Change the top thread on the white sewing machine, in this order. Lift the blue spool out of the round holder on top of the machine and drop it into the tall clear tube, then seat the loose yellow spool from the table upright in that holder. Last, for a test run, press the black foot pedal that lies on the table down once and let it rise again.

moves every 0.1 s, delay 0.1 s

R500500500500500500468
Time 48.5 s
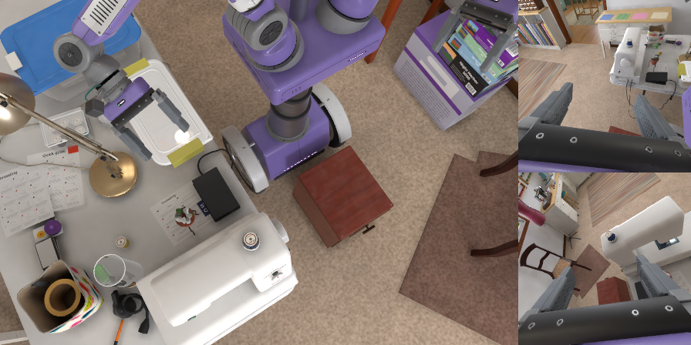C573 R458688325561555444421543456094e477621394 L604674366452549427432531566094e598620471

R504504496500500502500
R511509489500500504500
R519516481500500506500
R526522474500500509500
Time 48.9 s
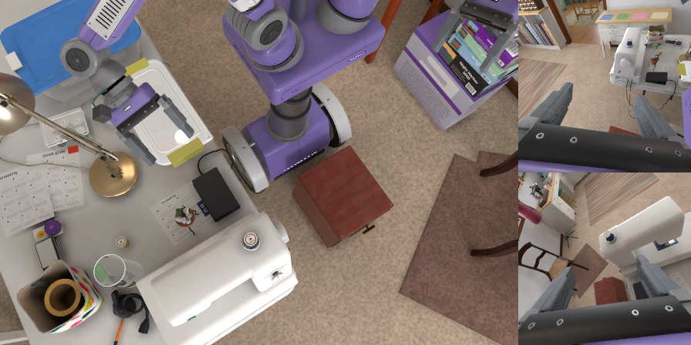C573 R462692320558558444419539456083e478620394 L604674366452549427432531566094e598620471

R530526470499500511500
R532527468499501511500
R533528467500501512500
R533528466500501512500
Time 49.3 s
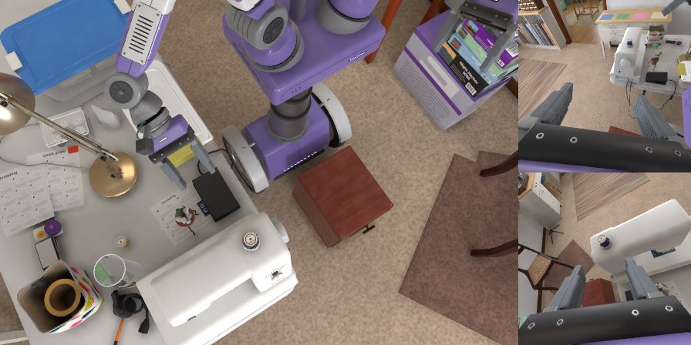C573 R474702308550566443414527456062e479620393 L604674366452549427432531566094e598620471

R533528466499500512500
R533529467499500512500
R531527468500501512500
R528524471500501510500
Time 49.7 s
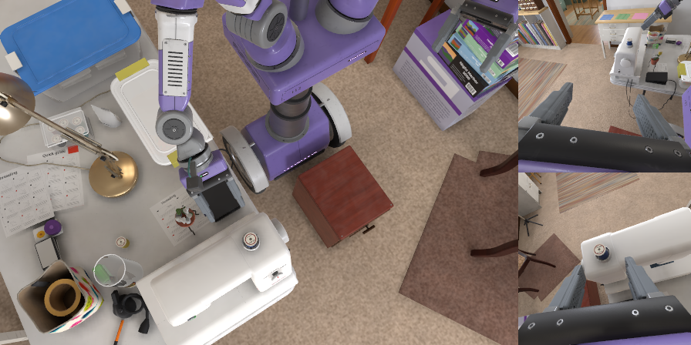C573 R489715294537573443411511456062e476623386 L604674366452549427432531566094e598620471

R523518476499500508500
R517513483499500506500
R509507490499501504500
R503503496
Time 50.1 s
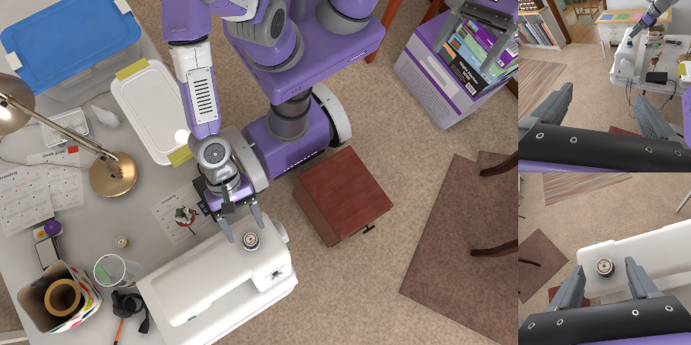C573 R498722285529576442410501456062e474628375 L604674366452549427432531566094e598620471

hold
hold
R500501499
R503510497
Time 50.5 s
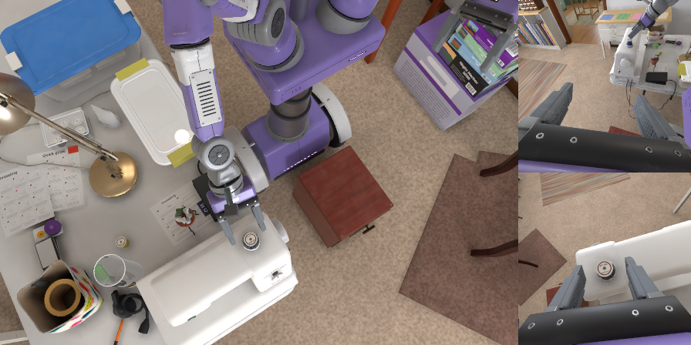C573 R498723284528576442410500457062e474628374 L604674366452549427432531566094e598620471

R505519495
R504522494
R503519493
R503515495
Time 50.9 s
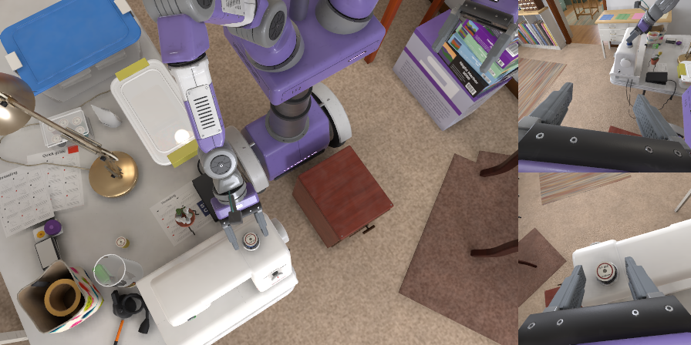C573 R500730282528576442410500457062e471633369 L604674366452549427432531566094e598620471

R503512496
R501507497
hold
hold
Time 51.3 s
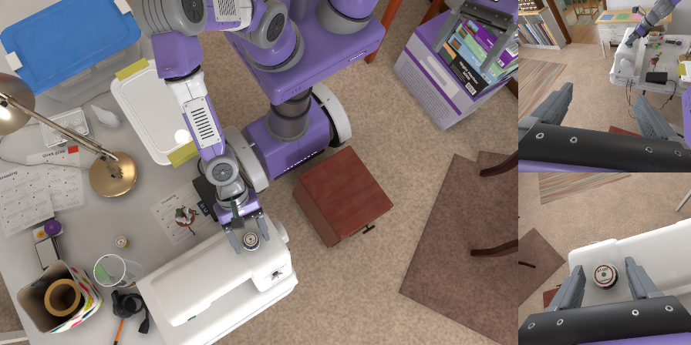C573 R500735280528576442410500457062e466637365 L604674366452549427432531566094e598620471

R501499501500500500460
R501500500500500500460
R500500500500500500460
R500500500500500500460
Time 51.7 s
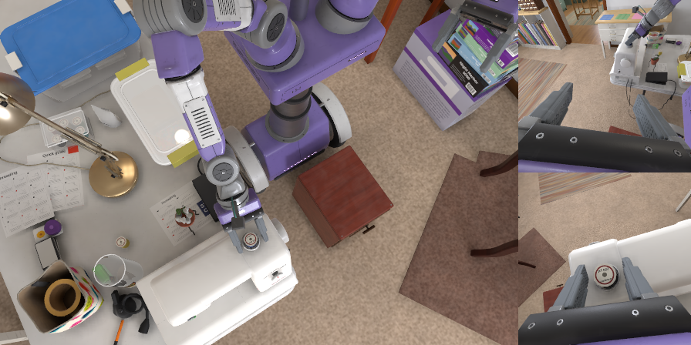C573 R501735281528576442410500457047e467637365 L604674366452549427432531566094e598620471

R500500500500500500461
hold
hold
hold
R500493500
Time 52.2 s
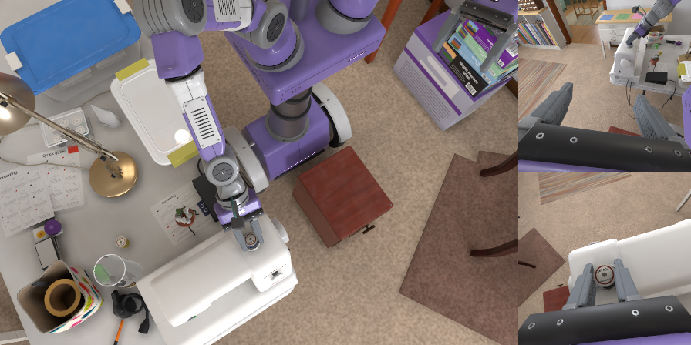C573 R501735281528576442410500457030e467637365 L604674366452549427432531566094e598620471

R500486500
R497479501
R491477502500502500500
R475482503499508500500
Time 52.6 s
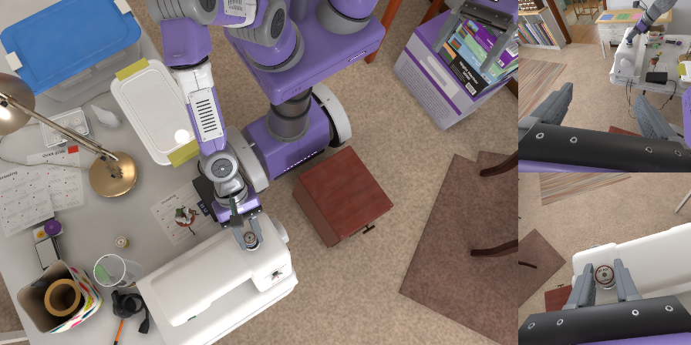C573 R500728281528576441410500457030e472633368 L604674366452549427432531566094e598620471

R461491505497512500500
R463497505497511500500e482501515
R473500503498508501500e481504510
R481502502499507501500e479507508
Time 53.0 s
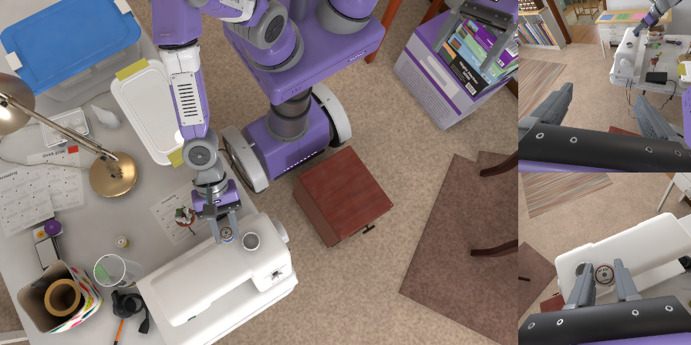C573 R486724282518574435404498471030e470630375 L604674367452549427432531566094e598620471

R481501501499507500500e477508509
R480500502498506500500e480508510
R476501502497508500500e478511510
R466506501497513500500e468519511
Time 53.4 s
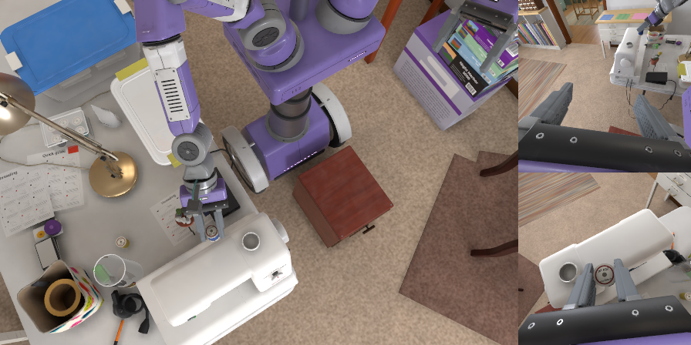C573 R477725283511573432402497481030e461633379 L604675366452549427432531566094e598620471

R456510500496517500500e461527512
R452514498495518500500
R452518496495518500500
R452522494495518501500
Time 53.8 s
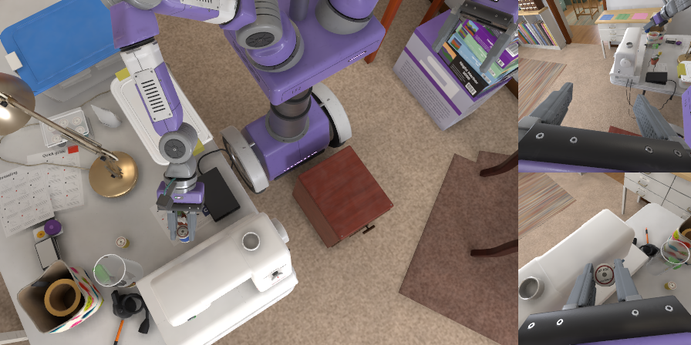C573 R458729283494568427400497506030e446643383 L604674366452549427432531566094e598620471

R452525493496517501500
R452526493496517501500
R452526493496516500500
R452526493496515500500
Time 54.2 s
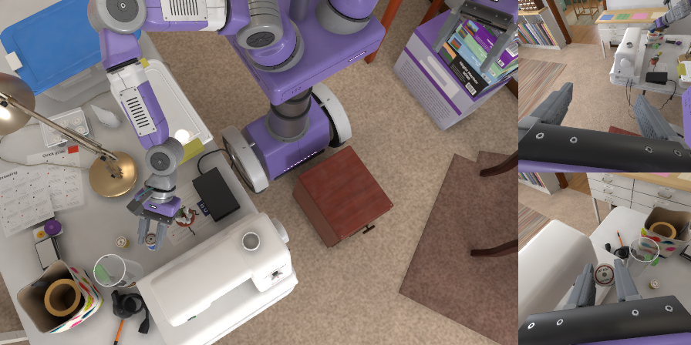C573 R435742279472563428406498534030e432664382 L604674366452549427432531566094e598620471

R453526493496515501500
R458523493497514501500
R465519495497511500500
R475513496498508500500
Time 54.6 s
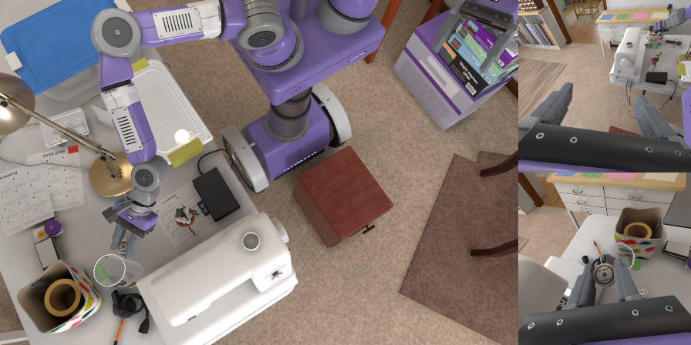C573 R418751276459560431414500551030e429675380 L604674366452549427432531566094e598620471

R484508498499505501500
R493503499
R499501500
hold
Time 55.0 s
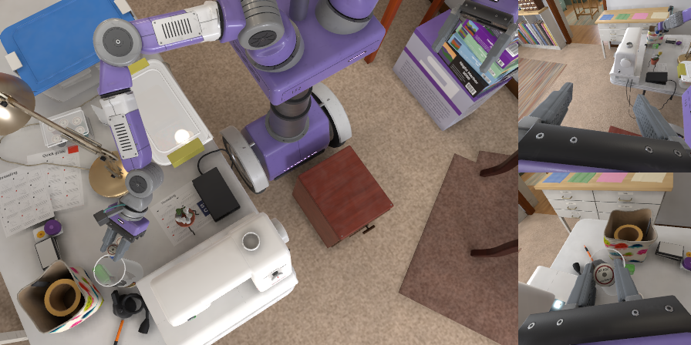C573 R412754276454559433417500556030e428681378 L604674366452549427432531566094e598620471

hold
R496502493
R491505486
R488508481
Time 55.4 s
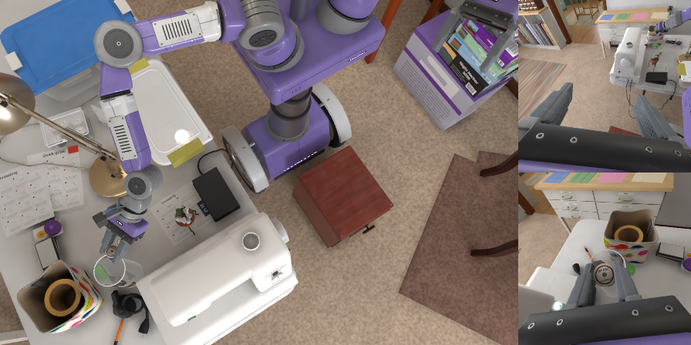C573 R410755273454559433417500556030e429683376 L604674366452549427432531566094e598620471

R487510480
R490512484
R493513489
R495513493
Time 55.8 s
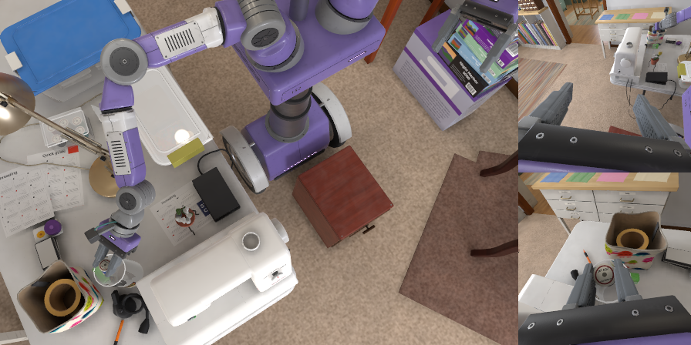C573 R406759266454559433417500556030e430687371 L604674366452549427432531566094e598620471

R497511495500500500532
R498507498
R500502499
hold
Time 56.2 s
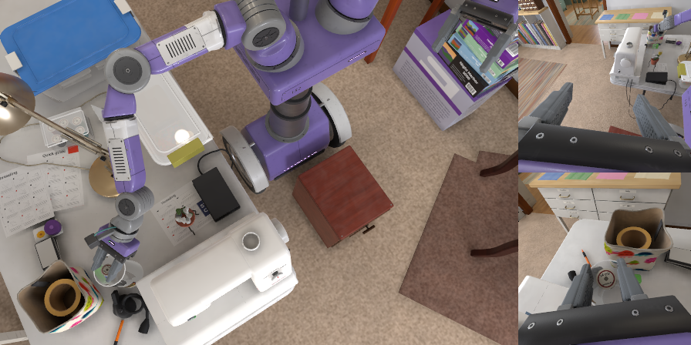C573 R405763264454559433417500556046e431692369 L604674366452549427432531566094e598620471

hold
hold
hold
hold
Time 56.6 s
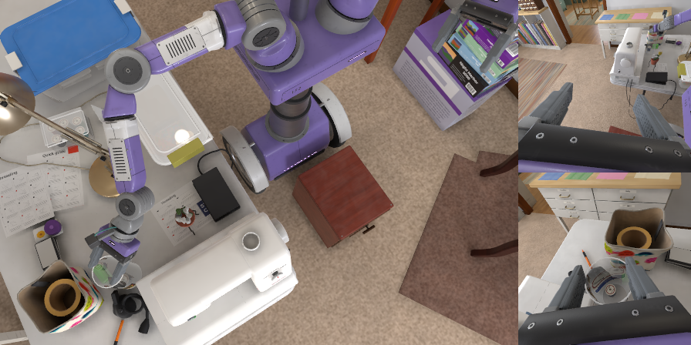C573 R405763264454559433417500556062e431692369 L604674366452549427432531566094e598620471

hold
R504495508
R509492518
R512496531500501500500e488493527
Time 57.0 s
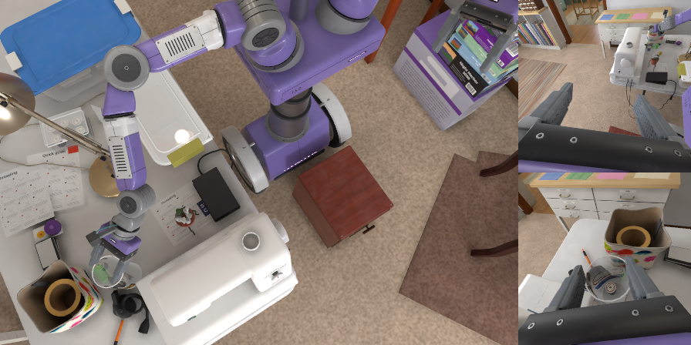C573 R406762267454559433417500556062e431691370 L604675366452549427432531566094e598620471

R512506541500502499500e487499530
R506521543500503499500
R500534539500504500500
R494544531501505500500
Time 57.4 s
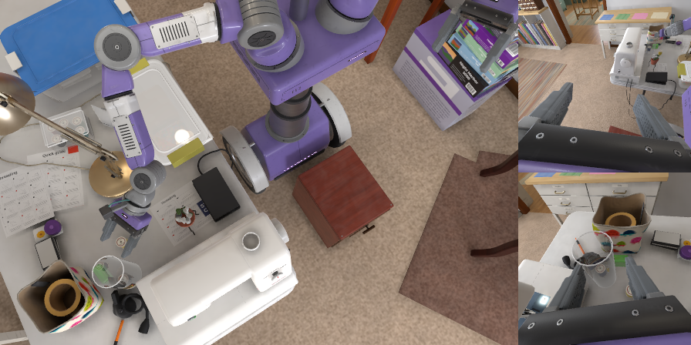C573 R410767284453559435419500559062e426690382 L604675367452549427432531566094e598620471

R489547523501505499500
R488546517500505499500
R491542513500503500500
R494532509
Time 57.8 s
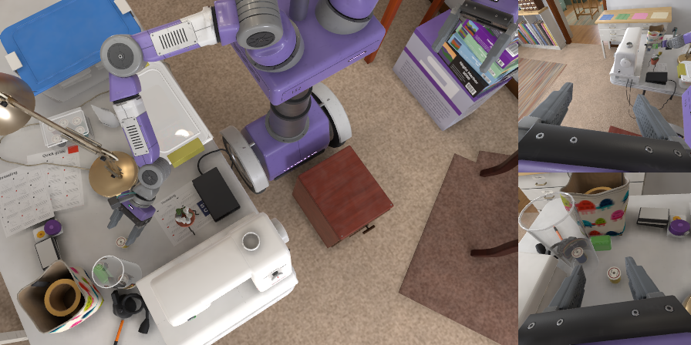C573 R405787293448560439424500565062e424704387 L604674366452549427432531566094e598620471

R496521505500501500500
R498510503
hold
hold
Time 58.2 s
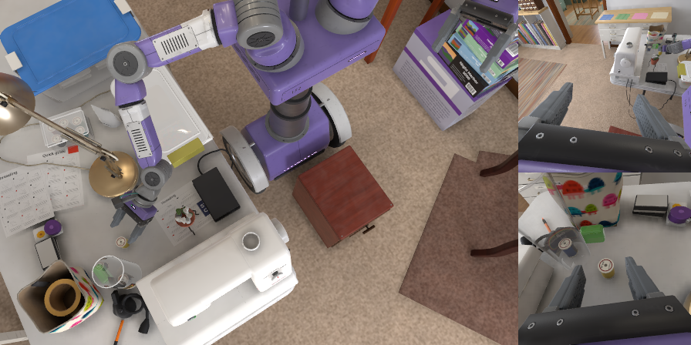C573 R404795295448560439424500566062e425713388 L604674366452549427432531566094e598620471

R500500500
R500501499
R497507496
R494514492
R492518490
R493518489
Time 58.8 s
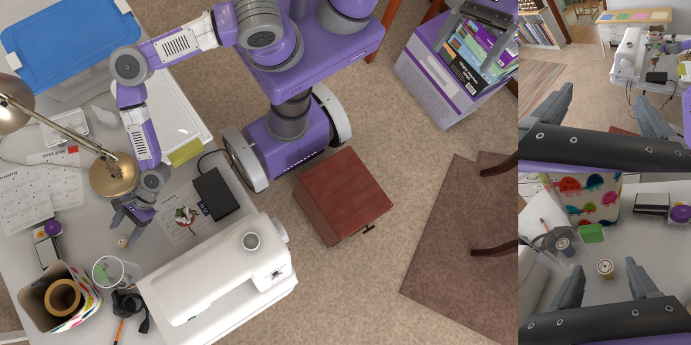C573 R402799293448560439424500565062e427717385 L604674366452549427432531566094e598620471

R493515491
R494513492
R495511494
R496508495
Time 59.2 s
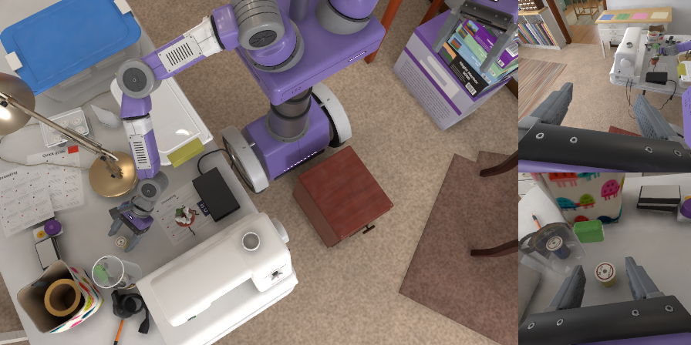C573 R399805289448560439424500565062e430722381 L604674366452549427432531566094e598620471

R498505497
hold
hold
R499499501500500500460
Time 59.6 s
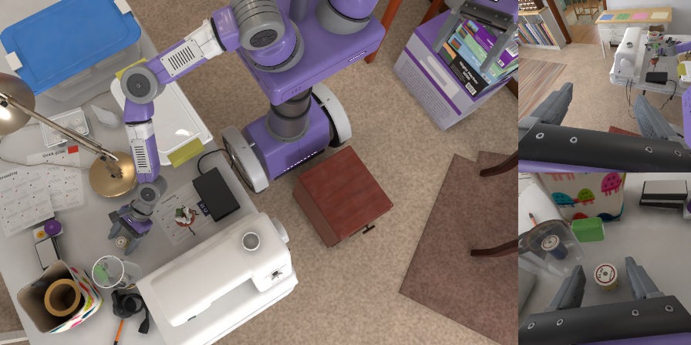C573 R398807288448560439424500565062e431724380 L604674366452549427432531566094e598620471

R499499500500500500460
R500500500500500500460
hold
hold
hold
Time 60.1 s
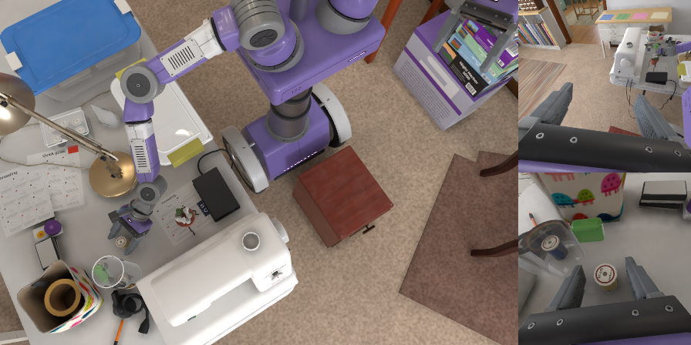C573 R398807288448560439424500565062e431723381 L604674366452549427432531566094e598620471

hold
R500500500500500500460
R500500500500500500460
R500500500500500500469
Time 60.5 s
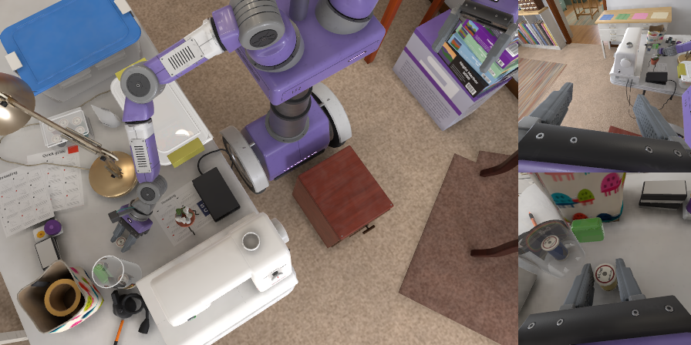C573 R398807288448560439424500565031e431723381 L604674366452549427432531566094e598620471

hold
hold
R500489500
R501478500
R507468502500499500500
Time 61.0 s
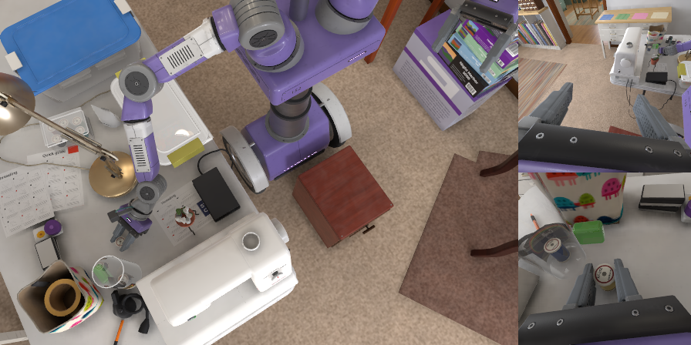C573 R398802288448560439424500565031e429720381 L604674366452549427432531566094e598620471

R515463505500498500500
R520458507500497500500
R523455507500496500500
R526453507500496500500
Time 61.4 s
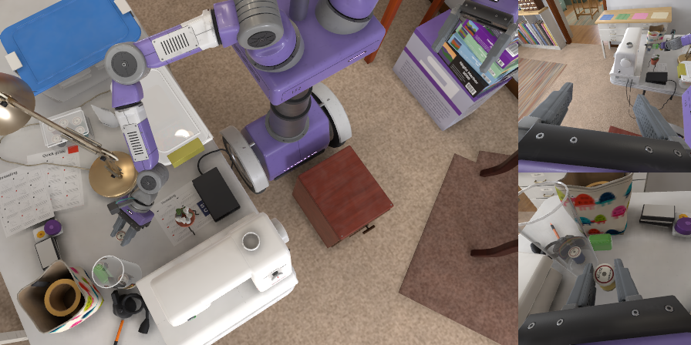C573 R406784291450560437422500562031e424704386 L604674366452549427432531566094e598620471

R528454506500496500500
R531456504501496500500
R533457503501496500500
R536459501500495500500
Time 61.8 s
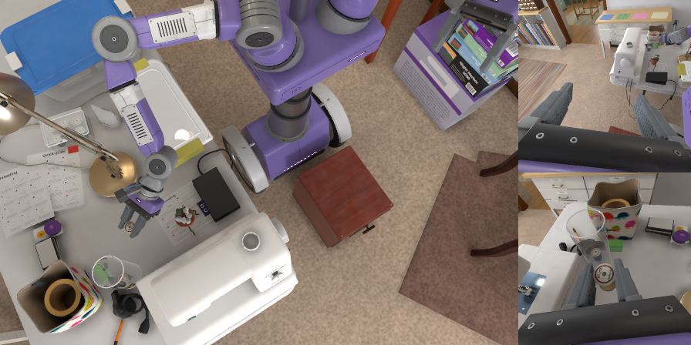C573 R419765293454560435418499557031e424687388 L604674366452549427432531566094e598620471

R539462500500495499500
R542465497500495499500e507473495
R544467495500494500500
R546470494500494500500
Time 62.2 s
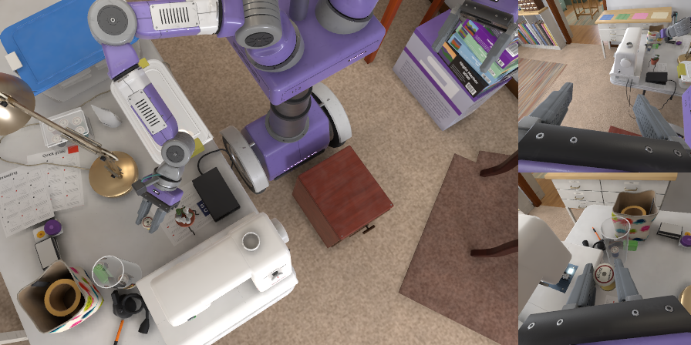C573 R437749292460560431414500550031e427674387 L604674366452549427432531566094e598620471

R547471493500493500500
R546470492500492500500
R545469493500492500500
R545468494500491500500
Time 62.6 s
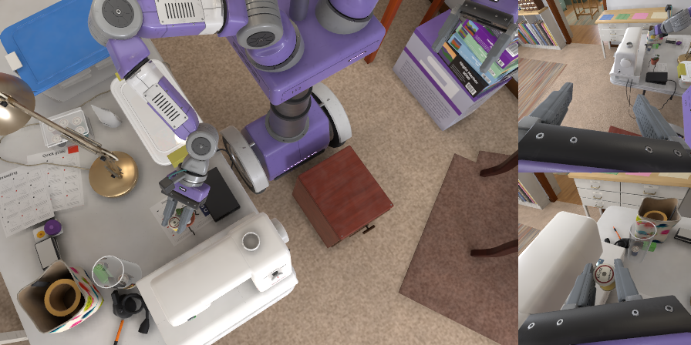C573 R455738290466560427409500542031e431666382 L604675366452549427432531566094e598620471

R545469493500490500500
R547474491500490500500
R550481488500490500500e514492481
R551489485500492500500e514502472
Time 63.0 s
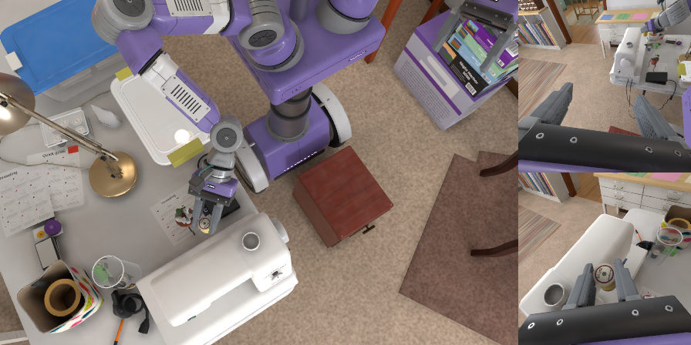C573 R475725287477560423404500528031e439656378 L604674367452549427432531566094e598620471

R550497484500493499500
R544502486500494499500
R535505489500496500500
R519509494500498500500
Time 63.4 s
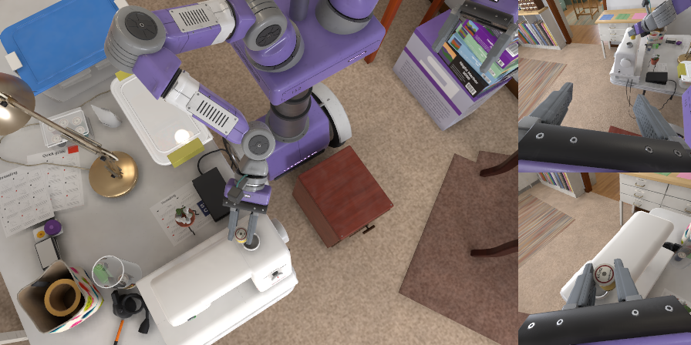C573 R497725280485560421402500518031e447659362 L604674366452549427432531566094e598620471

R506512498500499500500
R500508500
hold
R500500500
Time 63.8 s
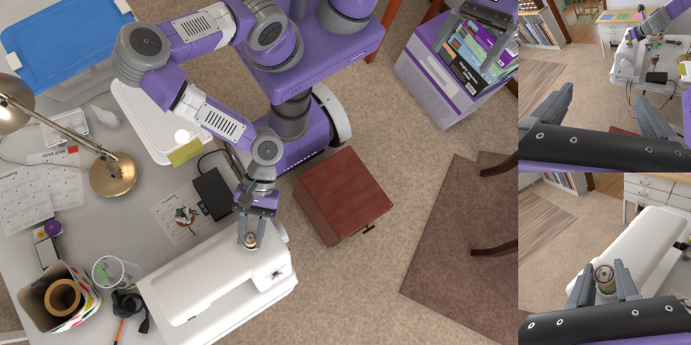C573 R499728280486560421402500517031e447662359 L604674366452549427432531566094e598620471

hold
R500501500
R500506500
R500510500
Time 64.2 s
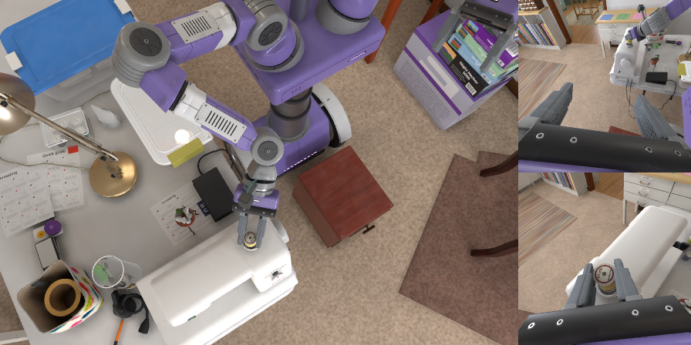C573 R499729280486560421402500517031e447663359 L604674366452549427432531566094e598620471

R500511500
R500509500
R500508500
R501506500
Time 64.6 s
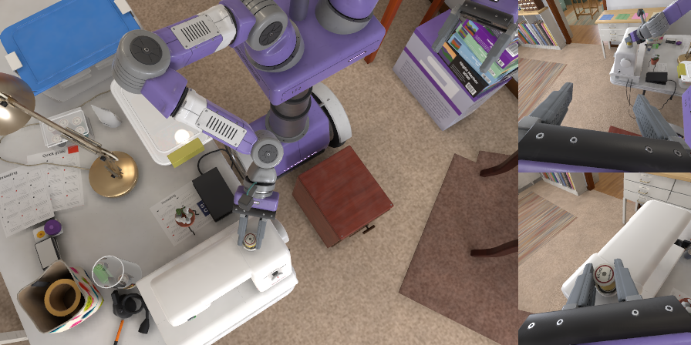C573 R499733280486560421402500517031e447666357 L604674366452549427432531566094e598620471

R501503500
R500501500
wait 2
R500500500500500500520
hold
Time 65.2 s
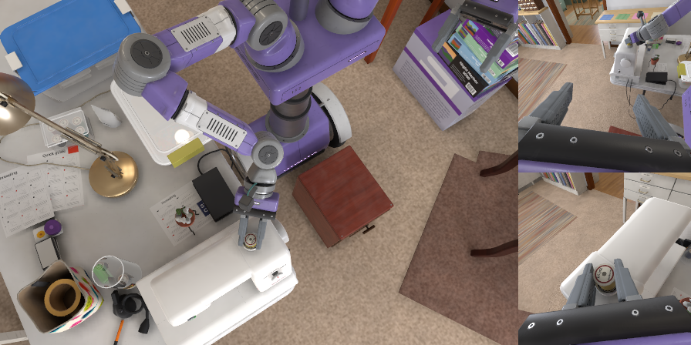C573 R499734280486560421402500517031e447667357 L604674366452549427432531566094e598620471

hold
hold
hold
hold
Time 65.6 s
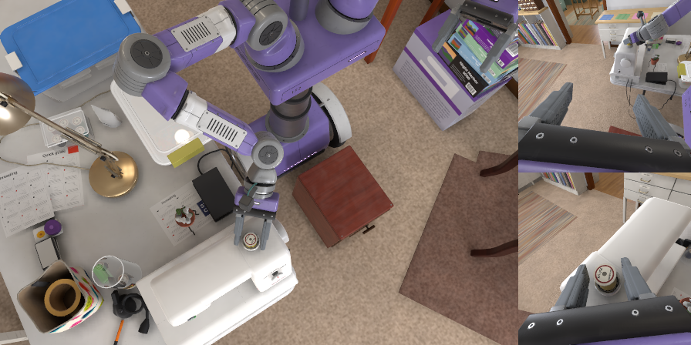C573 R499734280486560421402500517051e447667357 L604674366452549427432531566094e598620471

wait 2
R501492507
R501484513500501500500
R498480516501505499500e501483510
R493481517502510499500
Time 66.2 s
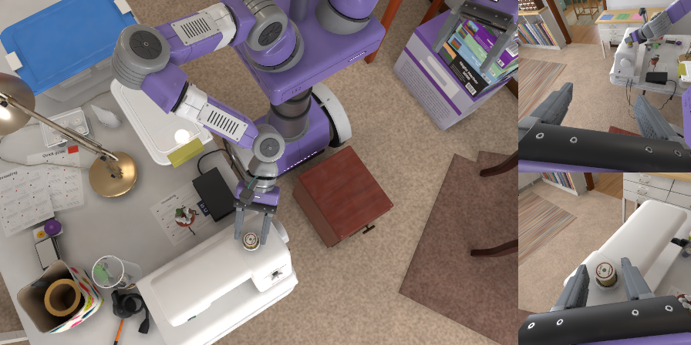C573 R499730283485560421402500519051e447663359 L604674366452549427432531566094e598620471

R486486517503514498500
R479492517503517497460
R471497518503518497460
R466502520504517498460
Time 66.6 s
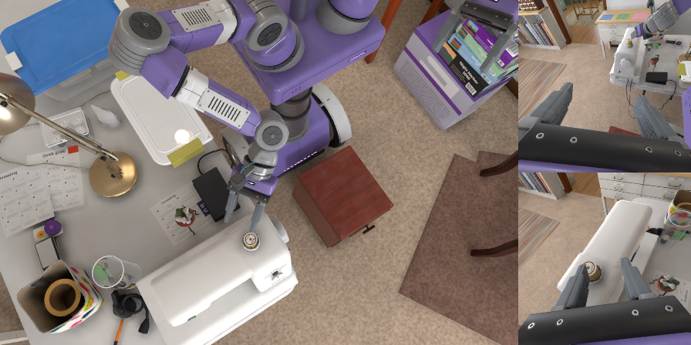C573 R492724291471564429408503540051e448657363 L604675366452549427432531566094e598620471

R462512521504517498500e490500513
R461522522503517498462e487509509
R465533521503516498500e487516503
R471540519503514498500e487523497
